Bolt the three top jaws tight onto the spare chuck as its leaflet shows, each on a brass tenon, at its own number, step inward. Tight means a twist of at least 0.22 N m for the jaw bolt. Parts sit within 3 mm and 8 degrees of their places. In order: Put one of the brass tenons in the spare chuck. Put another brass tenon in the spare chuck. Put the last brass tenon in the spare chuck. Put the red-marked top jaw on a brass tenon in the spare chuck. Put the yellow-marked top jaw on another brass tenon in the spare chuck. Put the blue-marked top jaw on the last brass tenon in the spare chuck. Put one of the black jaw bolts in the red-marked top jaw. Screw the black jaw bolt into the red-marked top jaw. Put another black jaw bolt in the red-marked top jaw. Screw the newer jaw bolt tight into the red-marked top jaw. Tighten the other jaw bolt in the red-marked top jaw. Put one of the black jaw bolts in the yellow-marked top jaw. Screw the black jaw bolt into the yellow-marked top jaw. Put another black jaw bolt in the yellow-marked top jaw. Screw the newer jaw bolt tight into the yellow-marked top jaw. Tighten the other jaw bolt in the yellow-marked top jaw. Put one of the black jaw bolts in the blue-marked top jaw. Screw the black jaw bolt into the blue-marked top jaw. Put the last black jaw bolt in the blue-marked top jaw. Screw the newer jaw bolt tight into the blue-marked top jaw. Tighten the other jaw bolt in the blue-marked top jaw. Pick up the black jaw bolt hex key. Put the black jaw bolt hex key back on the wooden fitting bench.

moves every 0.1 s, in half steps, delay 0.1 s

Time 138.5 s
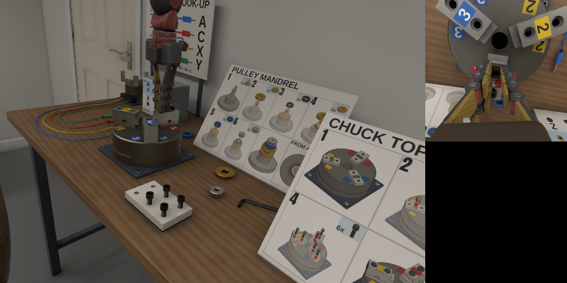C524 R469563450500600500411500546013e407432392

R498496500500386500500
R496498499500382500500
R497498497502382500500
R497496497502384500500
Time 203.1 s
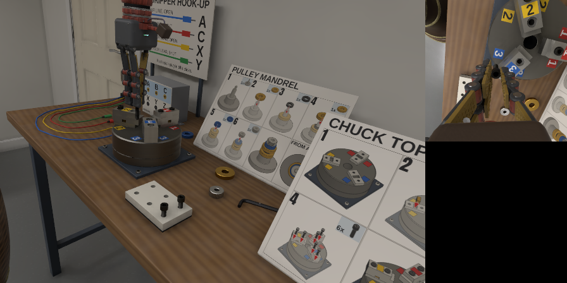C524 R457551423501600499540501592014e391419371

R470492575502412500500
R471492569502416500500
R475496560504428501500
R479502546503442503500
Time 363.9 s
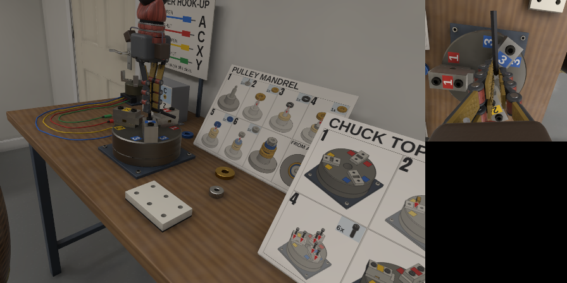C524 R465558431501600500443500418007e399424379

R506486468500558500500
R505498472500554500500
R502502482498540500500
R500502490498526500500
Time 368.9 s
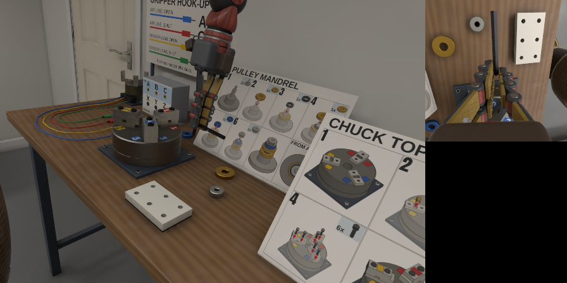C524 R500557406485598485437479425007e427438378

R596540451492446525500
R589554456494448525500
R573574462496450526500
R555586470498452526500
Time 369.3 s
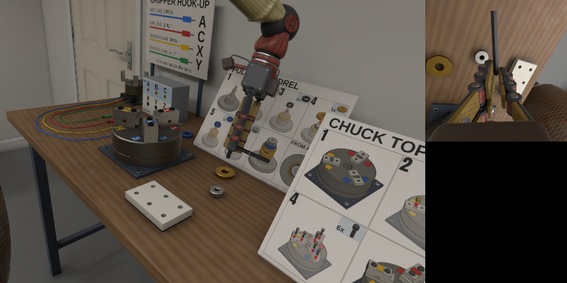C524 R522566395475593473475467409007e449460381

R529586480498466518500
R513576491498482508500
R501554496500492502500
R496536499
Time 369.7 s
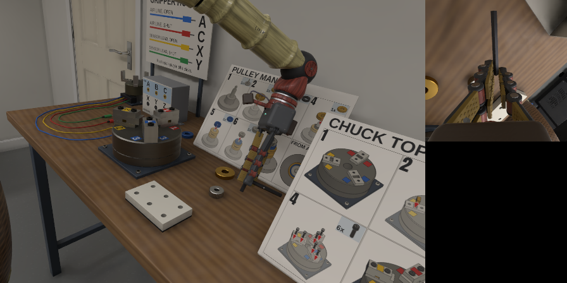C524 R531584391469588464504464407007e460482383

R496516499
R496504499
hold
hold
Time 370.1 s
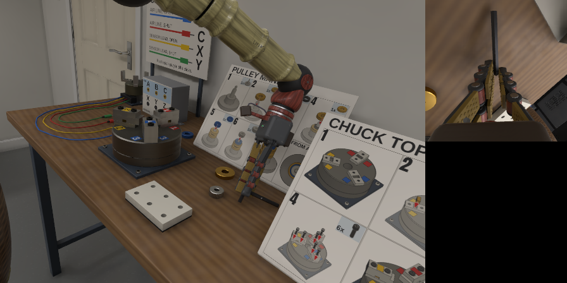C524 R531590391469588464505464407007e461486384

hold
R496500499
R497504497
R497506497
R497506497
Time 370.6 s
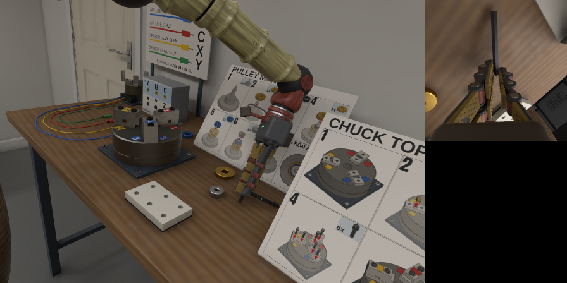C524 R531591391469588464505464407007e461486384

R496506499
R496506499
R496496499
hold
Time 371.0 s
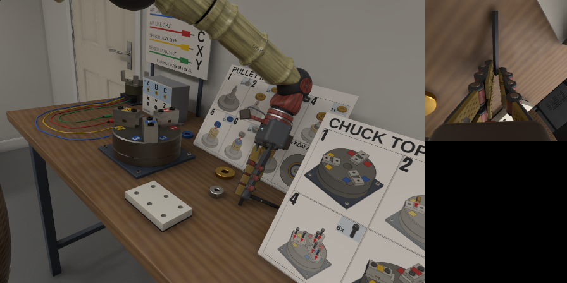C524 R531592391469588464505463407007e462487384

hold
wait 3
R496494499500500500517
R496492499
R497490497
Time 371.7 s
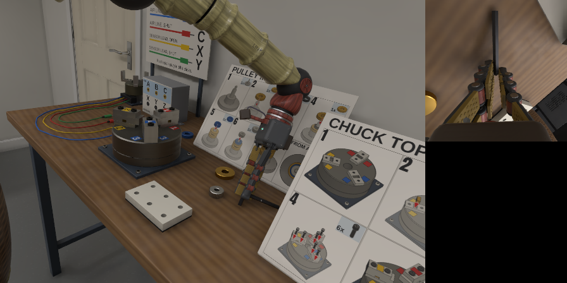C524 R531592391469588464505464407007e462487384

hold
hold
hold
hold
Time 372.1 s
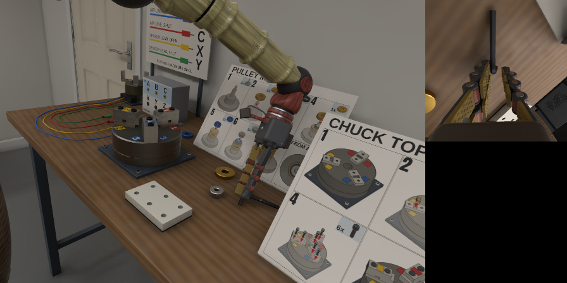C524 R531591390469588464505464407022e461486384

hold
R499496506
R501496513
R505494524
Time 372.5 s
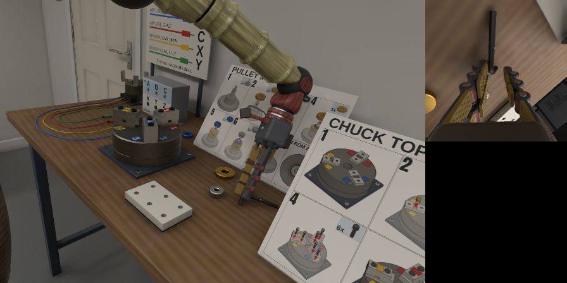C524 R531591391469588464505464407024e462487385

R505488530
R504466526
R503442515
R495422505
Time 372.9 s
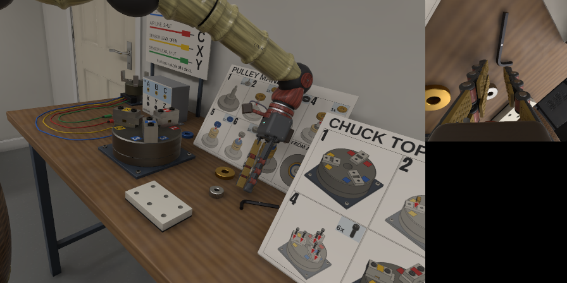C524 R533589397469588464505463407024e462489387

R488410499500500500531
R477402494
R465402492
R461412491
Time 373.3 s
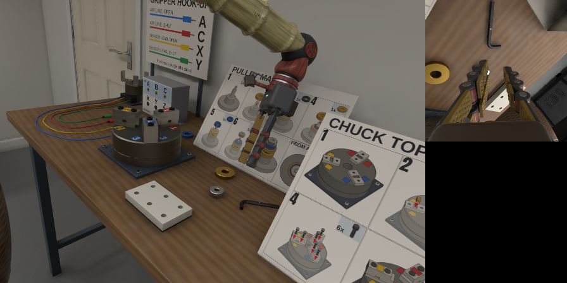C524 R531571397469588464505464407024e458477386

R465428492
R475450494
R484466496
R490484498
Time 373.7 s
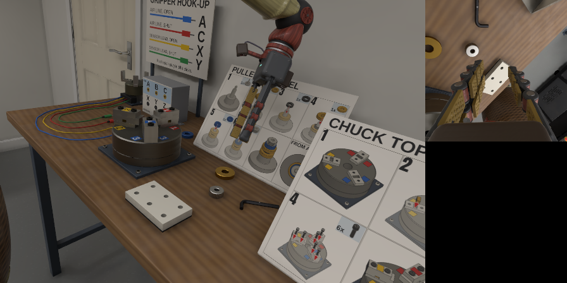C524 R523555396470588464505464407048e451462384

hold
R497496497
hold
hold
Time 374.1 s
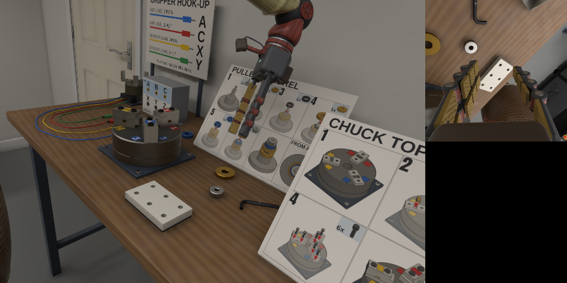C524 R523554395469588464505463407055e450462384

hold
hold
hold
hold
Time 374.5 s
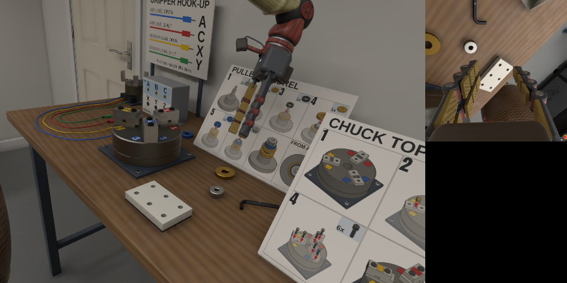C524 R523554395469588464505463407055e450462384

hold
hold
hold
hold
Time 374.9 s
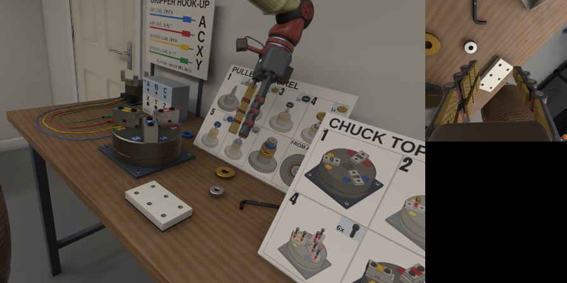C524 R523554395469588464505463407055e450462384

done
